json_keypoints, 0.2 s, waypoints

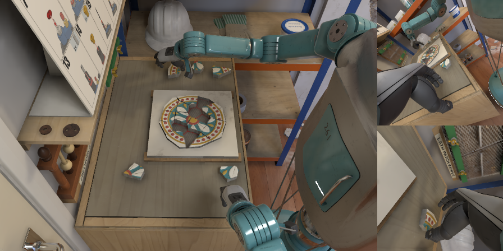R 507 -508 63, -15 -43 -89, 94 -33 0, 67, tips 15 6 125, 22 87 125, 4 88 125. L 349 82 87, 0 0 -100, -19 98 0, 50, tips 15 -14 125, 21 -79 126, 4 -79 125. Base. Camera 479 389 842, -3 -62 -79, -100 3 1
{"right": {"points": [524.6, -456.2, 169.3, 465.7, -493.8, 62.5, 547.5, -522.5, 62.7], "thumb": [15.3, 5.8, 124.6], "index": [21.6, 87.2, 125.1], "middle": [3.7, 87.6, 125.3]}, "left": {"points": [349.1, 82.2, 207.3, 342.7, 116.7, 87.3, 355.8, 48.1, 87.2], "thumb": [15.1, -14.1, 124.7], "index": [20.9, -79.3, 125.7], "middle": [3.6, -78.6, 125.3]}, "base": [0.0, 0.0, 0.000]}

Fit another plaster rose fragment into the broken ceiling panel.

{"right": {"points": [519.8, -470.3, 140.6, 468.4, -509.4, 33.2, 536.8, -533.2, 33.6], "thumb": [15.4, 12.7, 124.6], "index": [20.9, 78.1, 125.1], "middle": [3.7, 79.4, 125.3]}, "left": {"points": [348.5, 82.1, 206.8, 342.0, 117.2, 86.9, 355.1, 47.3, 86.8], "thumb": [15.2, -13.2, 124.7], "index": [20.8, -79.8, 125.6]}, "base": [0.0, -0.4, 0.000]}
